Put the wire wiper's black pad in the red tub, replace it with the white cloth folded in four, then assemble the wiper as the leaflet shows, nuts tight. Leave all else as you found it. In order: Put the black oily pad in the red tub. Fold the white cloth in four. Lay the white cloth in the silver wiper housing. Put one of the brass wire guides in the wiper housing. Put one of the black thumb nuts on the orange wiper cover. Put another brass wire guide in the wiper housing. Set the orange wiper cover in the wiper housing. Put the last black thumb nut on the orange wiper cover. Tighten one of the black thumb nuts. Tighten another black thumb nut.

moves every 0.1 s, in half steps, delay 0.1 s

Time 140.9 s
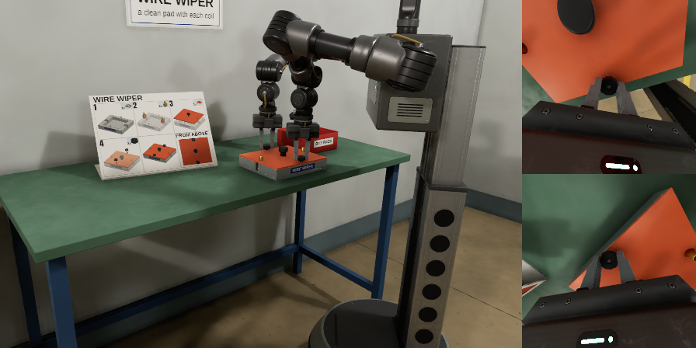C518 R508606661500600500599500511028e533511709 L538606623500600500599500511027e516498579

hold
R503504497500502500500 L501504497500502500500
R503504497500504500500 L501504497500504500500
R503504497500528500500 L501504497500528500500e493518494
R503504497500566500500 L501504497500566500500e493518494
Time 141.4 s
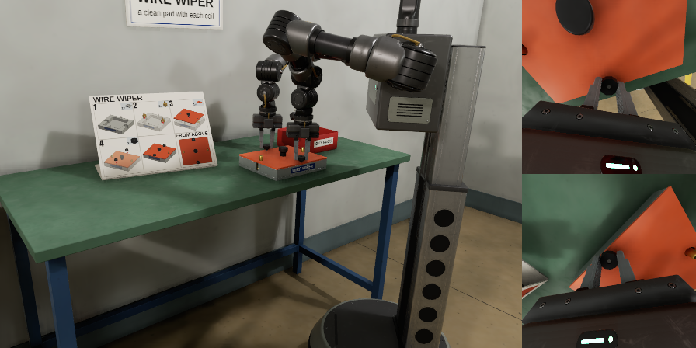C518 R508606661500600500600500509028e533511709 L538606623500600500600500509027e516498579

R503504497500598500500 L501504497500598500500
R503504497500610500500e499498498 L501504497500612500500e497506499
R503504497500612500500e497494495 L501504497500614500500
R503504497500612500500 L501504497500612500500
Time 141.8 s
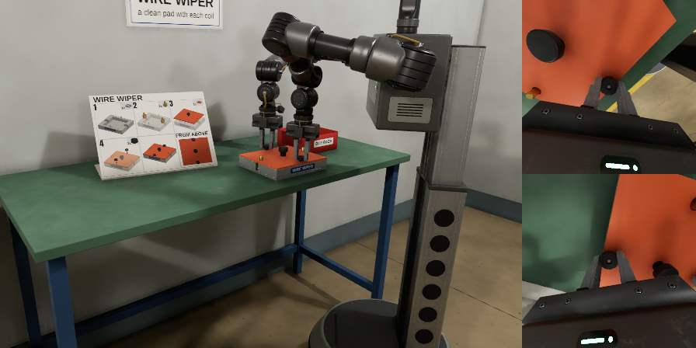C518 R508606661500600500586500450028e533513710 L539606623500600500586500449027e516499579

R501504497500614500500e502512504 L501504497500614500500e497506497
R501504497498614501500 L501504497500614500500
R501504497500614500500e500506504 L501504497500614500500
R501504497498614501500e500494500 L501504497500614500500
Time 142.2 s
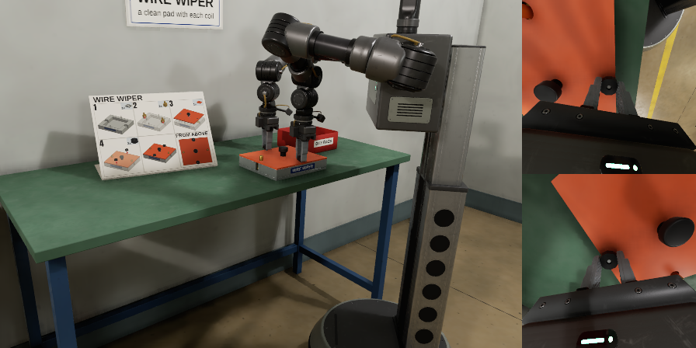C518 R508606661500600500530500405028e533513710 L539606623500600500530500405027e516500578

R501504497498592501500 L501504497500592500500e503492503
R501504497500554500500 L501504497500554500500
hold
hold
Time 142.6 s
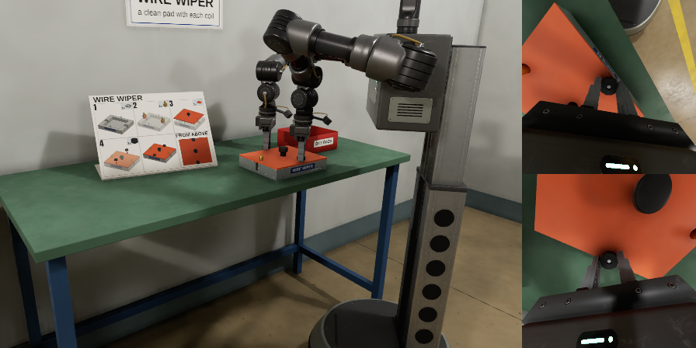C518 R508606661500600501480500402028e533513709 L539606623500600500480500402027e517498580

hold
R501504497499498498513 L501504497500498500514
R501504497499486498500 L501504497500488500500
R501502497500446500500 L501504497500448500500
R500498500500404500500e499482498 L500500500500404500500
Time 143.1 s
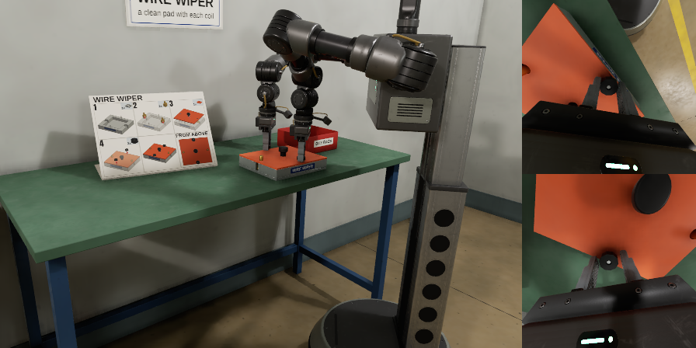C518 R508607660500600500482500402041e533513709 L539606622500600500482500402037e517498580

R500498500500378500500 L500498500500376500500
R500500500500370500500 L500498500500368500500
R500500500500370500500e498476490 L500500500500368500500
R501500502500368500500 L498500501500368500500
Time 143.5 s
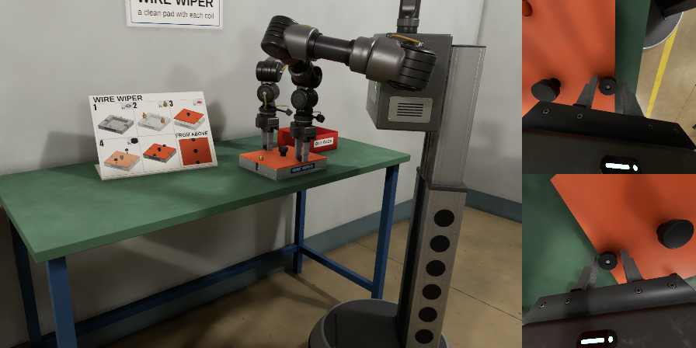C518 R508606660500600500550500414041e533511708 L539606622500600500551500414041e515502578

R501498502500368500500 L500502500500368500500
R501498502500368500500 L500500500500370500500e495518494
R500500500500368500500 L502500499500370500500
R500500500500368500500e497478488 L500500500498368501500
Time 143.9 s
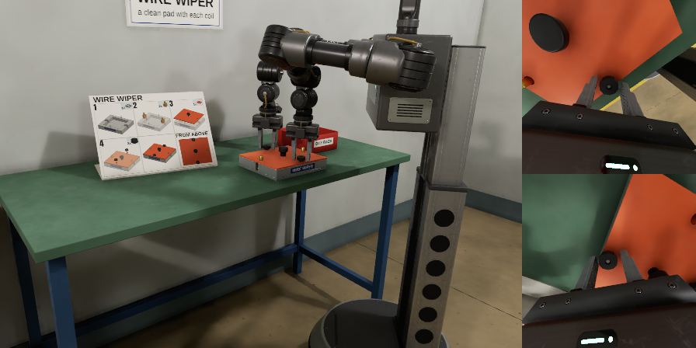C518 R508606661500600500598500482041e533506707 L539606622501600500598499482041e513508575

R499500498500368500500 L500500500498368501500
R498500501500368500500e496472482 L500500500500368500500
R498500501500368500500 L502500499501368502500e495516494
R500498500500368500500e499488494 L502500499500368500500e500500500
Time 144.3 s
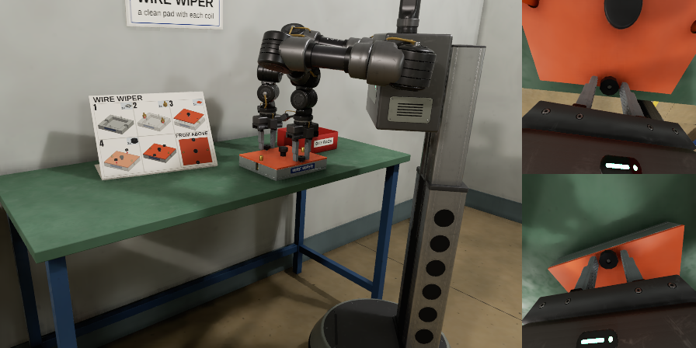C518 R508606661500600500577500564041e532502705 L538606622500600500577500564041e512512574

R500498500500368500500 L500500500498368501500
R500500500500368500500 L500500500498368501500e502494504
R498500501500368500500e501502502 L500500500500368500500e501494502
R499500498500368500500 L499498498500368500500
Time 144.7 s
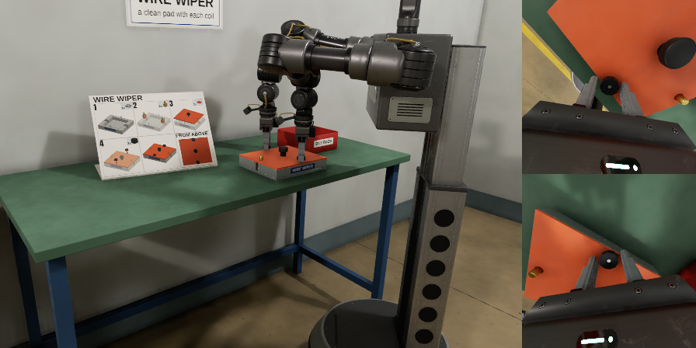C518 R508606661500600500502500600041e532500703 L539606622500600500502500600041e512513574

R502500499500368500500 L502500499500368500500e500504500
R499498498500370500500e502504504 L501500502500368500500e500498504
R501498497500368500500 L500500500500368500500
R502500499500368500500 L500498500500368500500e499498498
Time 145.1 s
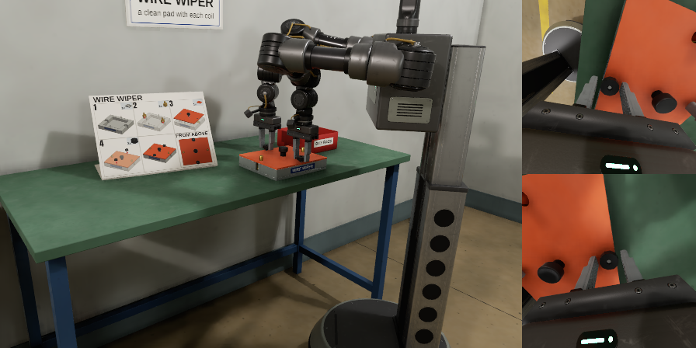C518 R507606660500600500425500566041e532499703 L539606622500600500425500566041e512512574

R500500500500368500500e501500502 L500500500500368500500e501494502
R501500497500368500500 L499500498498368501500
R502500499499368498500 L502500499500368500500
R501500502500376500500 L501500502500378500500
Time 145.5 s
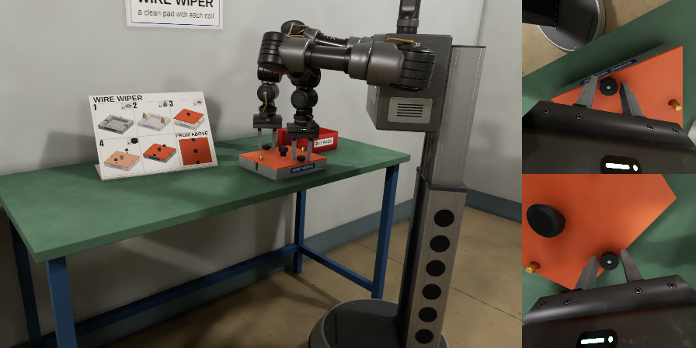C518 R508606660500600500401500485041e532500704 L538606622500600500401500485041e512512574

R500500500500416500500 L500500500500416500500e496512495
hold
R499498498500492500500
L503500501500500500500
